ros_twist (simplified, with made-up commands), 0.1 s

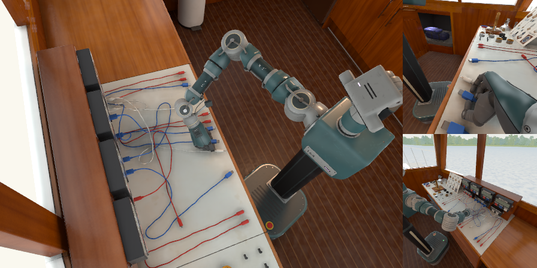R 269 -342 817, -45 26 -85, 45 89 4, 11, tips 18 28 106, 17 65 108, 6 43 74, -10 40 66, -22 39 60. Base. Camera 745 -9 1985, -35 -30 -89, -76 64 8

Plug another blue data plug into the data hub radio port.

twist: {linear: {x: 0.014, y: 0.000, z: 0.000}, angular: {x: 0.00, y: 0.00, z: -0.47}}
gripper: {position: 0.005}
thumb: {thumb_x: 0.000, thumb_y: 0.000, thumb_z: 0.000}
index: {index_x: 0.000, index_y: 0.000, index_z: 0.000}
middle: {middle_x: 0.000, middle_y: 0.000, middle_z: 0.000}
ring: {ring_x: 0.000, ring_y: 0.000, ring_z: 0.000}
little: {little_x: 0.000, little_y: 0.000, little_z: 0.000}
cmd_vel: {linear: {x: 0.000, y: 0.000}, angular: {z: 0.00}}
